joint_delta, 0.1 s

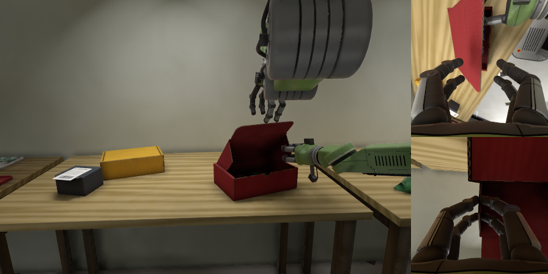R joints -22 -26 19 84 -91 -24 15, 537 -104 131, 98 3 -19, -4 100 -5, 0, tips 18 -6 146, 18 7 146, -18 7 146, -18 -6 145. L joints -26 -17 80 57 52 -146 86, 485 26 285, 18 2 -98, -98 -7 -19, 60, tips 19 38 146, 18 -38 147, -18 -38 146, -18 38 147. Torso joints 783. Base. Camera -239 434 402, 94 -27 -23, -28 -96 -3

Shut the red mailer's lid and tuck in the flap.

R501499505495511501489500t500516492i500477487m500480490r500521489 L493458473549475540475501t500499500i500499500m500500500r500500500 B500500500
